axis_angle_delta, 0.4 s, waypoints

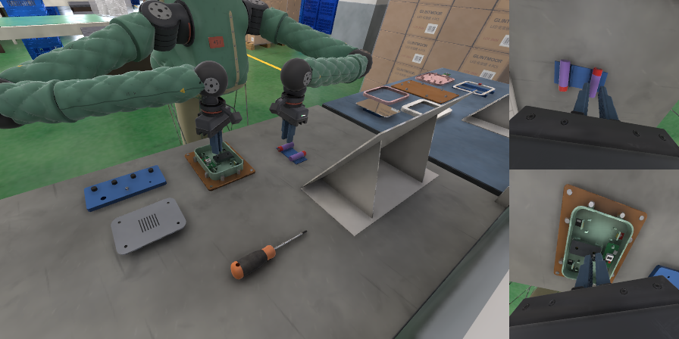R 544 -350 63, 0 0 -100, 34 -94 0, 7. L 634 -121 52, 0 0 -100, -98 18 0, 17. Camera 1042 -679 473, -54 54 -64, 69 72 3

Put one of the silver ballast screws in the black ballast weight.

right position: 0.2 0.0 -0.6; rotation: -0.06 0.46 -0.89 0.1; gripper: 0.0
left position: 0.0 0.0 0.0
